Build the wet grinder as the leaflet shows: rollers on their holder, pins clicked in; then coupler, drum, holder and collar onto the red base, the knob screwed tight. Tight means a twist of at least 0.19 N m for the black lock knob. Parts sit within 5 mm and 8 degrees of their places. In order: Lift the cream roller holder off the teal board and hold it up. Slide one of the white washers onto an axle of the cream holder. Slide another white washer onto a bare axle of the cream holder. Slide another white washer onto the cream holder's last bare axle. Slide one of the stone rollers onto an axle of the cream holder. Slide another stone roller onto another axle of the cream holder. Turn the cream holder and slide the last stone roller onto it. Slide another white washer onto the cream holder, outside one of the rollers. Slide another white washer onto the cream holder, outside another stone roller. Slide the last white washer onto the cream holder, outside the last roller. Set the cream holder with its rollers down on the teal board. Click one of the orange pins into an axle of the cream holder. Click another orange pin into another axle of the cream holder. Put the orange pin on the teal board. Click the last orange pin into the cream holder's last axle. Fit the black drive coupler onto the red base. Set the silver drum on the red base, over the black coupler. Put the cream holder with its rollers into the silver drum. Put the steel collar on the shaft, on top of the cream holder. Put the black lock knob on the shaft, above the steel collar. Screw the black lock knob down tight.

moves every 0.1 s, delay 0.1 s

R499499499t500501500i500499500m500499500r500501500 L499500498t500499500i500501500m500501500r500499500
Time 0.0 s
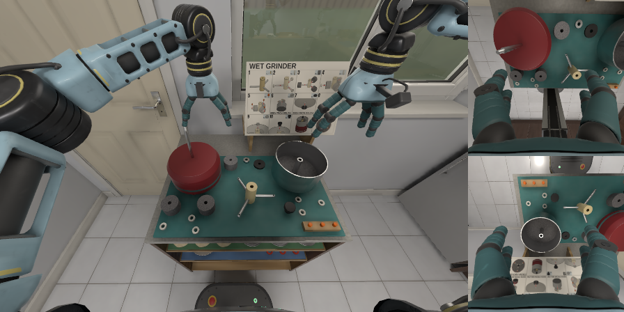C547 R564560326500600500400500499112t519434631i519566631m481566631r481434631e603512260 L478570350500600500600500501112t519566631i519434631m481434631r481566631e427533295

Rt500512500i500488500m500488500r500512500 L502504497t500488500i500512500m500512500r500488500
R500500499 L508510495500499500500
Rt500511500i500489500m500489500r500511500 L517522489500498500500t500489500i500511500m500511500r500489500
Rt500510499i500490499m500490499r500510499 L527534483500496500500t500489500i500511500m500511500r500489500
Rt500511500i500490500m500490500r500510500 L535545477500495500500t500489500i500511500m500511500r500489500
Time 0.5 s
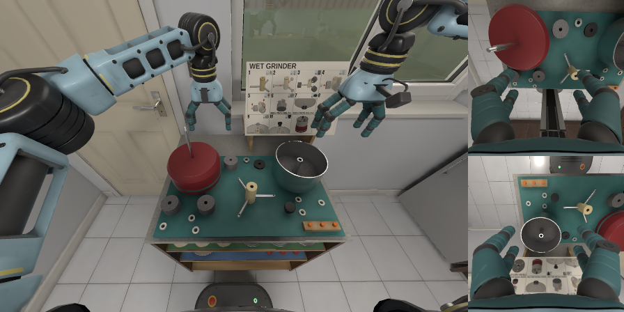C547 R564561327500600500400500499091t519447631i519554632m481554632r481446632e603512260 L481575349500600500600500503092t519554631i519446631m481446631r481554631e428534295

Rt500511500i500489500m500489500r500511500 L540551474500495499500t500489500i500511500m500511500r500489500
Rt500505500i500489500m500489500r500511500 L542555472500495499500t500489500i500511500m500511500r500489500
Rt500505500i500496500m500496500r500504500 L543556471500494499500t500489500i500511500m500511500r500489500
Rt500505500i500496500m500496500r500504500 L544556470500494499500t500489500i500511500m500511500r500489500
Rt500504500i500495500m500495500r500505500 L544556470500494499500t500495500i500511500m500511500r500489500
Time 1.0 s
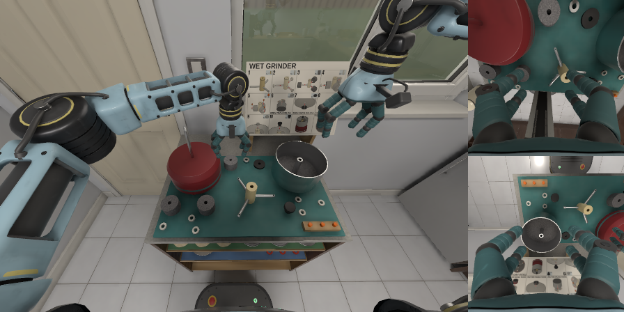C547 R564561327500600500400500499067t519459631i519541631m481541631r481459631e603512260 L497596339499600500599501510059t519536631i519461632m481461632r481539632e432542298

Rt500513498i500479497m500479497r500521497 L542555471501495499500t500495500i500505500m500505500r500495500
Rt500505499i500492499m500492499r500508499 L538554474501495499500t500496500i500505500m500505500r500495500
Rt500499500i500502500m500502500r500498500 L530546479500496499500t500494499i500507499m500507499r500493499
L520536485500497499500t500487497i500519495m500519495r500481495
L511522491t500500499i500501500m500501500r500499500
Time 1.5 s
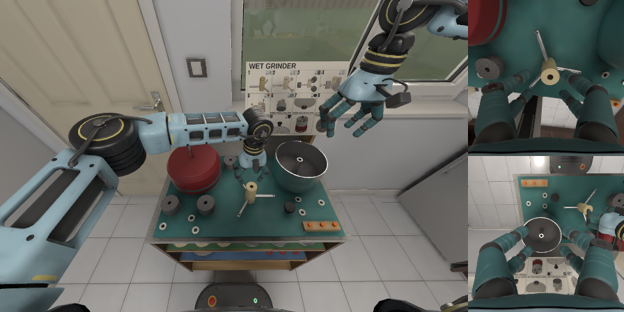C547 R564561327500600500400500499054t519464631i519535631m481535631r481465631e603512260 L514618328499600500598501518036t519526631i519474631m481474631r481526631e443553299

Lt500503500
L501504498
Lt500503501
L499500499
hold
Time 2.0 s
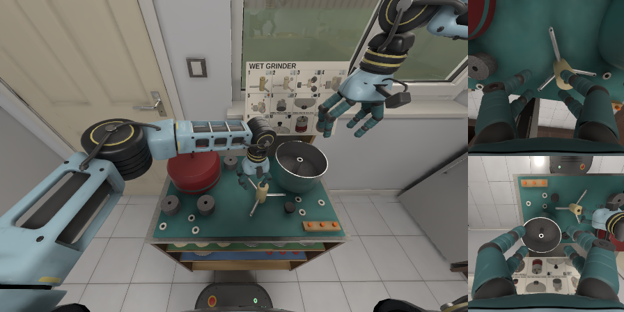C547 R564561327500600500400500499059t519462631i519538631m481538631r481462631e603512260 L515621328500600500598500518042t519529631i519471631m481471631r481529631e445554299

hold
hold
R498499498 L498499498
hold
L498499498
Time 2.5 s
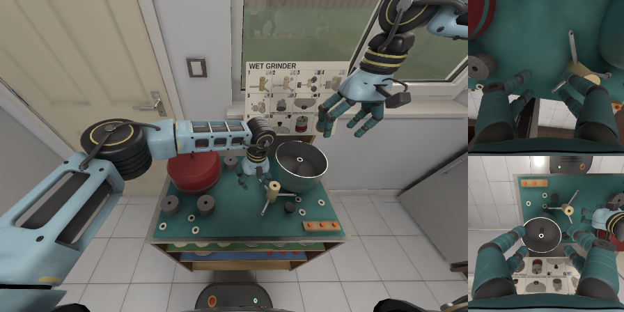C547 R564561327500600500400500499059t519462631i519538631m481538631r481462631e603512260 L515621327500600500598500518042t519529631i519471631m481471631r481529631e444554299

R498499498
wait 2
L499498499
L499494499
L499489499
L499481498
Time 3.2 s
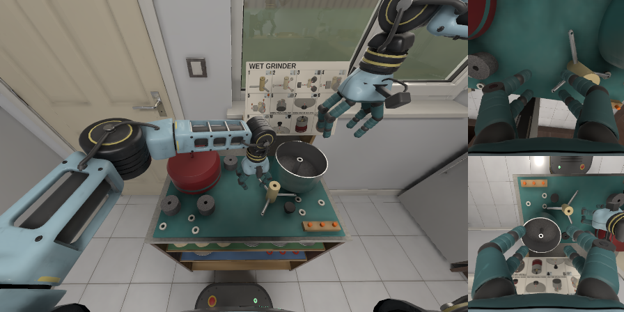C547 R564561326500600500400500499059t519462631i519538631m481538631r481462631e603512260 L515620327500600500598500518042t519529631i519471631m481471631r481529631e444554299

L499476498
L499476499
L499480499
L499487499
hold
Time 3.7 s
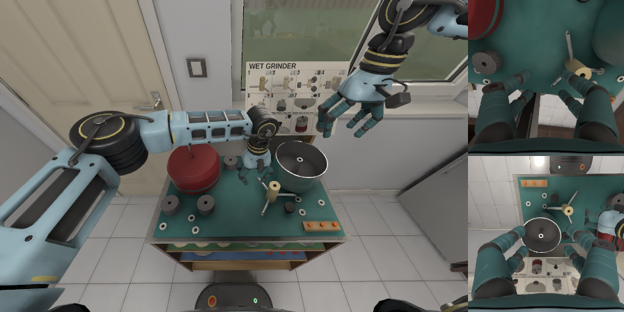C547 R564561326500600500400500499059t519462631i519538631m481538631r481462631e603512260 L515612327500600500598500518042t519529631i519471631m481471631r481529631e443550299

hold
hold
hold
B502496500
B507485500
B513472500
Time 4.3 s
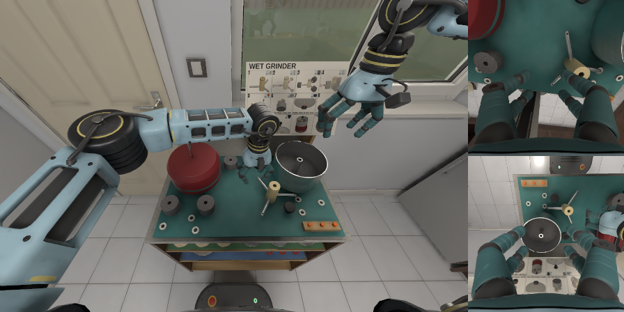C547 R564560326500600500400500499059t519462631i519538631m481538631r481462631e605512262 L515611327501600500598499518042t519529631i519471631m481471631r481529631e446549300

B518463499
B519461499
B515468499
L497498497 B508482500
hold
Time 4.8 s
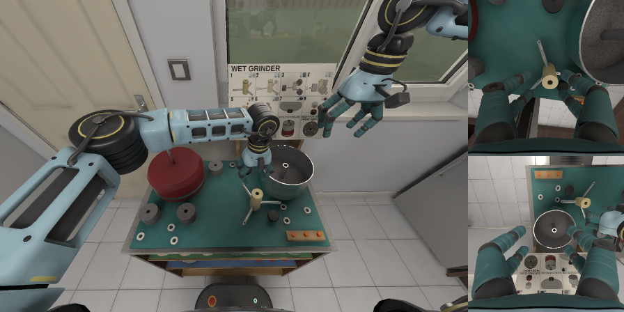C547 R563561326499600500400499499059t519462631i519538631m481538631r481462631e600512259 L514612327499600500598501518042t519529631i519471631m481471631r481529631e441549298

hold
hold
hold
hold
hold
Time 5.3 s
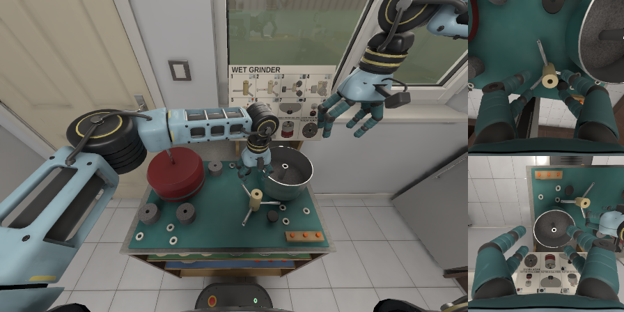C547 R564560327500600500400500499059t519462631i519538631m481538631r481462631e604512261 L515611327500600500598500518042t519529631i519471631m481471631r481529631e445549300

hold
hold
hold
hold
hold
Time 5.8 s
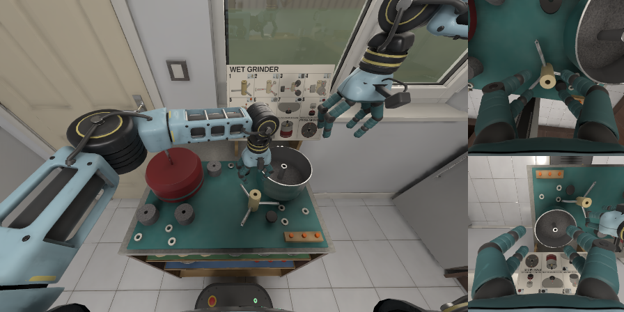C547 R564560326500600500400500499059t519462631i519538631m481538631r481462631e603512261 L515611327500600500598500518042t519529631i519471631m481471631r481529631e444549299

hold
hold
L500503493
L502509488
L504518481
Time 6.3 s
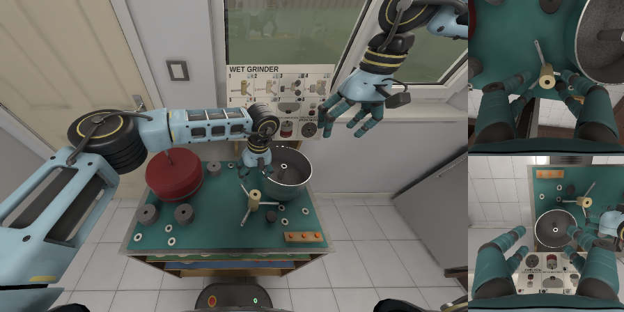C547 R564561326500600500400500499059t519462631i519538631m481538631r481462631e603512260 L515611327500600500598500518042t519529631i519471631m481471631r481529631e443549299

R500500499 L506524477
L505523479
L503519485
L501512491
hold
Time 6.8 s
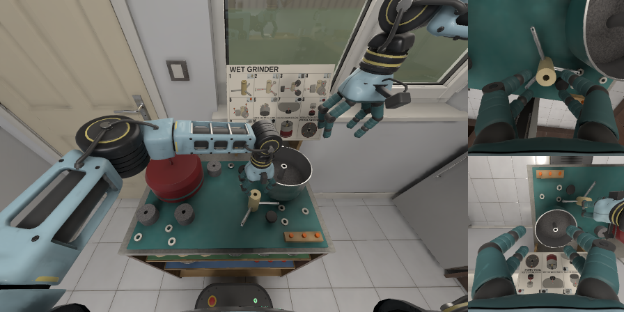C547 R564561326500600500400500499059t519462631i519538631m481538631r481462631e603512260 L517620320500600500598500518042t519529631i519471631m481471631r481529631e444553299

hold
hold
hold
L499505499
L499510499
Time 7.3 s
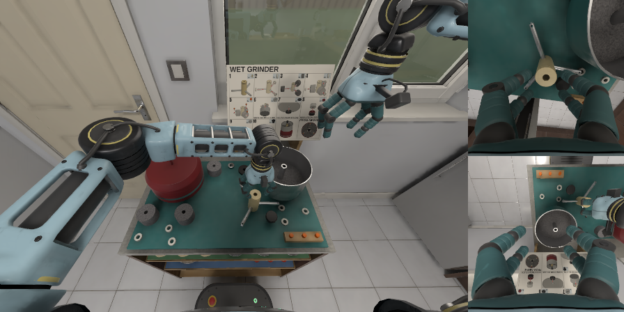C547 R564561326500600500400500499059t519462631i519538631m481538631r481462631e603512260 L517621319500600500598500518042t519529631i519471631m481471631r481529631e444553299

L499518499
L499524499
L499526499
L499524498
L499518498
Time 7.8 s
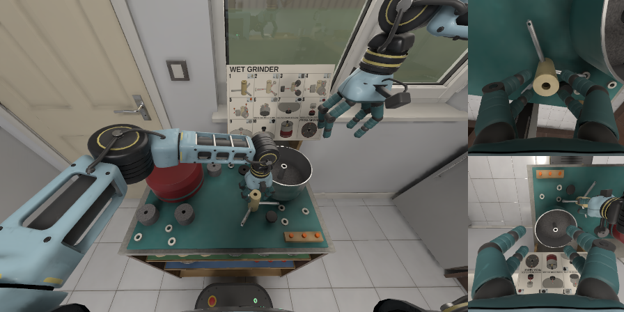C547 R564561326500600500400500499059t519462631i519538631m481538631r481462631e603512260 L517630319500600500598500518042t519529631i519471631m481471631r481529631e445558299

L499512498
L499506499
hold
hold
L499500499t500495500i500506500m500506500r500494500
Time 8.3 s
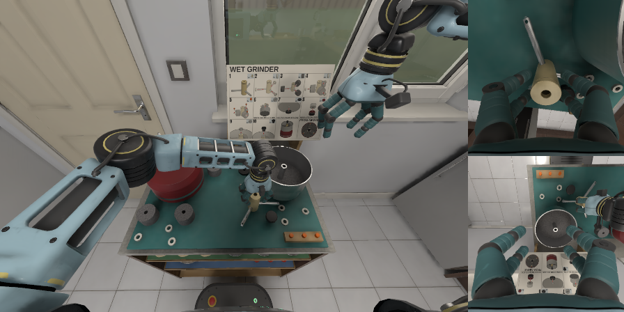C547 R564561326500600500400500499059t519462631i519538631m481538631r481462631e603512260 L517633319500600500598500518042t519529631i519471631m481471631r481529631e446559299

hold
Lt500495500
Lt500495500i500506500m500506500r500494500
Lt500495500i500506500m500506500r500494500
Lt500495500i500506500m500506500r500494500
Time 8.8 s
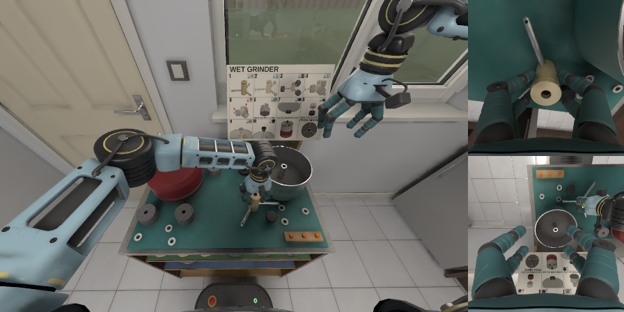C547 R564561326500600500400500499059t519462631i519538631m481538631r481462631e603512260 L517634319500600500598500518029t519523631i519478631m481478631r481522631e446559299

Lt500495500i500501500m500506500r500494500
Lt500495498i500509497m500509497r500491497
Lt500485494i500526489m500525489r500475489
Lt500475487i500540477m500538477r500462477
Lt500473486i500541473m500540473r500460474
Li500540474m500539474
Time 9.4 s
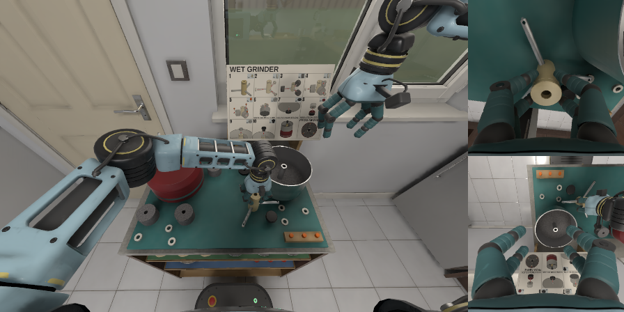C547 R564561326500600500400500499059t519462631i519538631m481538631r481462631e603512260 L517634319500600500598500518020t519518630i519482631m481483631r481517631e446560299

Lt499475487r500462475
Lm500537475
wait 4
L499498499
hold
hold
R500499498
R503498497 L499498499
R510497496501502499500
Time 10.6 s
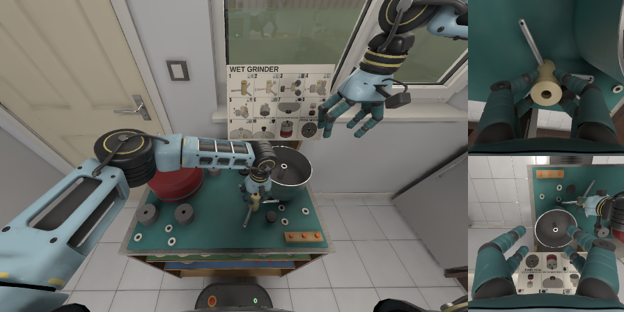C547 R564561326500600500400500499059t519462631i519538631m481538631r481462631e603512260 L517634319500600500598500518018t520517629i519483631m481484630r481516630e446559299

R520496493502503499500e507500488
R529495490502504499500e511501480
R537495485503505500500e514503474
R543497481502505500500e518507469
R547500477502505501500e521511465
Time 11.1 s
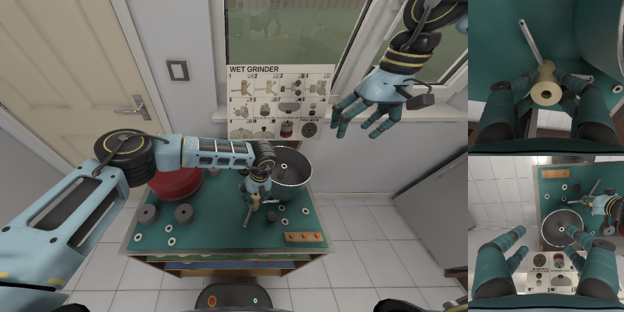C547 R573559324500600502400500503059t519462631i519538631m481538631r481462631e607513254 L518634319500600500598500518018t520517629i519483631m481484630r481516630e446559299

R548505473502505503500e522516462
R545512470501503505500e524524461
R538519468501501507500e524531463
R527526469500497509500e523538468
R514532472500492511500e521544475 Lt498476488i501539474m501537475r501462475
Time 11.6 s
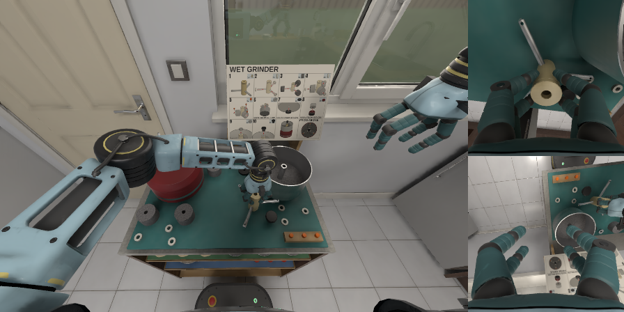C547 R593563313493600506401493508059t519462631i519538631m481538631r481462631e618524236 L517634319500600500598500518018t520517629i519483631m481484630r481516630e445560299

R499536477500487512500e519549484 Li501539474m501537475r501462475
R483537482500482512500e516551494 Li501539474m501537475r501462475
R468536487501477511500e513552505 Li501539474m501537475r501462475
R455532492502472509500e510551518 Li501539474m501537475r501462475
R446527495503468507500e506546529 Li502539474m502537475r502462475
